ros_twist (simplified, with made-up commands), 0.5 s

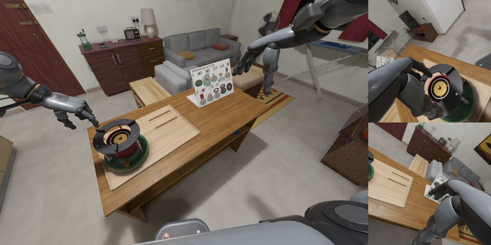R 439 -244 486, 0 0 -100, 97 25 0, 96, tips 17 -13 122, 29 106 123, 6 107 125, -18 107 121. L 496 334 306, 1 0 -100, -11 99 0, 47, tips 16 -3 124, 27 -89 125, 6 -44 74, -13 -40 66. Camera 129 -10 660, 68 -8 -73, -12 -99 0

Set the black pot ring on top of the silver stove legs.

right_twist: {linear: {x: 0.000, y: 0.000, z: 0.000}, angular: {x: 0.00, y: 0.00, z: 0.00}}
right_gripper: {position: 0.096}
right_thumb: {thumb_x: 0.000, thumb_y: 0.000, thumb_z: 0.000}
right_index: {index_x: 0.000, index_y: 0.000, index_z: 0.000}
right_middle: {middle_x: 0.000, middle_y: 0.000, middle_z: 0.000}
right_ring: {ring_x: 0.000, ring_y: 0.000, ring_z: 0.000}
left_twist: {linear: {x: -0.073, y: -0.008, z: 0.036}, angular: {x: 0.03, y: 0.02, z: 0.26}}
left_gripper: {position: 0.046}
left_thumb: {thumb_x: 0.000, thumb_y: 0.000, thumb_z: 0.000}
left_index: {index_x: 0.000, index_y: 0.000, index_z: 0.000}
left_middle: {middle_x: 0.000, middle_y: 0.000, middle_z: 0.000}
left_ring: {ring_x: 0.000, ring_y: 0.000, ring_z: 0.000}
